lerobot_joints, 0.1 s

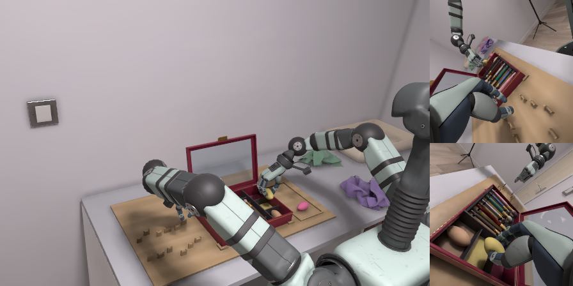R joints 128 3 -6 75 -51 -36 -46, 568 -114 930, 0 -1 -100, 22 98 -1, 20, tips 13 22 104, 18 55 105, 3 55 106, -11 50 103. L joints 132 29 8 72 -28 -67 -80, 545 246 966, 0 -1 -100, 1 100 -1, 4, tips 13 -27 105, 13 -51 105, 6 -36 62, -8 -34 55. Torso joints 653. Base. Camera -226 695 1670, 74 -51 -45, -53 -84 8
{"right_j1.pos": 128.4, "right_j2.pos": 3.4, "right_j3.pos": -6.4, "right_j4.pos": 74.6, "right_j5.pos": -51.2, "right_j6.pos": -35.6, "right_j7.pos": -46.0, "right_grip.pos": 25, "right_thumb_x.pos": 12.8, "right_thumb_y.pos": 22.3, "right_thumb_z.pos": 104.4, "right_index_x.pos": 18.0, "right_index_y.pos": 55.1, "right_index_z.pos": 105.3, "right_middle_x.pos": 2.9, "right_middle_y.pos": 55.3, "right_middle_z.pos": 105.7, "right_ring_x.pos": -10.6, "right_ring_y.pos": 50.0, "right_ring_z.pos": 102.6, "left_j1.pos": 132.5, "left_j2.pos": 28.6, "left_j3.pos": 8.4, "left_j4.pos": 72.1, "left_j5.pos": -27.8, "left_j6.pos": -66.5, "left_j7.pos": -79.7, "left_grip.pos": 5, "left_thumb_x.pos": 13.2, "left_thumb_y.pos": -27.1, "left_thumb_z.pos": 104.9, "left_index_x.pos": 13.1, "left_index_y.pos": -51.5, "left_index_z.pos": 105.2, "left_middle_x.pos": 5.6, "left_middle_y.pos": -36.2, "left_middle_z.pos": 62.3, "left_ring_x.pos": -8.0, "left_ring_y.pos": -33.8, "left_ring_z.pos": 55.1, "t1.pos": 653.1, "forward.pos": 0.0, "left.pos": 0.0, "turn_left.pos": 0.0}

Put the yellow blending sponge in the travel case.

{"right_j1.pos": 127.0, "right_j2.pos": 3.9, "right_j3.pos": -5.6, "right_j4.pos": 72.8, "right_j5.pos": -53.2, "right_j6.pos": -37.6, "right_j7.pos": -47.8, "right_grip.pos": 7, "right_thumb_x.pos": 12.8, "right_thumb_y.pos": 24.3, "right_thumb_z.pos": 104.5, "right_index_x.pos": 17.9, "right_index_y.pos": 53.6, "right_index_z.pos": 105.0, "right_middle_x.pos": 3.0, "right_middle_y.pos": 53.8, "right_middle_z.pos": 104.6, "right_ring_x.pos": -10.5, "right_ring_y.pos": 49.2, "right_ring_z.pos": 102.4, "left_j1.pos": 132.6, "left_j2.pos": 28.6, "left_j3.pos": 8.3, "left_j4.pos": 72.2, "left_j5.pos": -27.8, "left_j6.pos": -66.5, "left_j7.pos": -79.7, "left_grip.pos": 6, "left_thumb_x.pos": 13.0, "left_thumb_y.pos": -26.9, "left_thumb_z.pos": 104.4, "left_index_x.pos": 13.1, "left_index_y.pos": -51.4, "left_index_z.pos": 105.2, "left_middle_x.pos": 5.6, "left_middle_y.pos": -36.4, "left_middle_z.pos": 62.0, "left_ring_x.pos": -8.1, "left_ring_y.pos": -33.9, "left_ring_z.pos": 54.5, "t1.pos": 653.1, "forward.pos": 0.1, "left.pos": -0.1, "turn_left.pos": 0.0}
